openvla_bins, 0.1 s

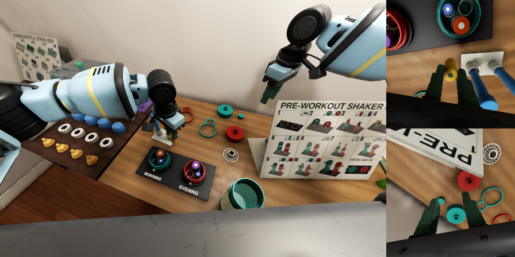R 271 -111 464, 0 64 77, -81 45 -37, 38. L -82 23 499, 1 63 78, -74 -52 43, 22. Base. Camera 519, 0 -63 -77

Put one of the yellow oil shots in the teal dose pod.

128 128 128 128 128 128 87 116 135 118 128 142 144 27 128 128 128
